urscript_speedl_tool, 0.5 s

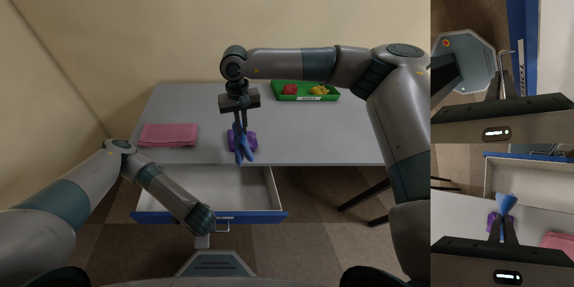R 105 427 433, 21 98 0, -98 21 0, 8. L -43 729 149, 0 100 9, -1 -9 100, 12. Base. Head 0 49. Camera 1423, 0 76 66, 100 0 0

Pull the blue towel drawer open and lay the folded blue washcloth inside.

speedl(in_tool([0.000, 0.000, 0.000, 0.00, 0.00, 0.00]), a=5) # right
rq_move(247) # right
speedl(in_tool([0.000, -0.022, -0.001, 0.03, 0.00, 0.00]), a=5) # left
rq_move(255) # left
set_base([0.000, 0.000, 0.000])
set_head([0.00, 0.00])
